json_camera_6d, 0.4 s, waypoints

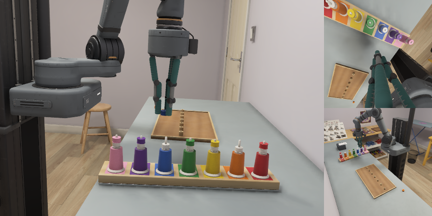R 7 3 785, -5 98 22, -40 18 -90, 18. Base. Camera 335, 5 -97 -22
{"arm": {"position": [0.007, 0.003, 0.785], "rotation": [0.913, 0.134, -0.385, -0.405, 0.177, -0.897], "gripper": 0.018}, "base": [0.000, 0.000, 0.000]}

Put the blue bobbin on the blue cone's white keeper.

{"arm": {"position": [0.010, 0.036, 0.708], "rotation": [0.840, 0.153, -0.521, -0.540, 0.151, -0.828], "gripper": 0.013}, "base": [0.000, 0.000, 0.000]}
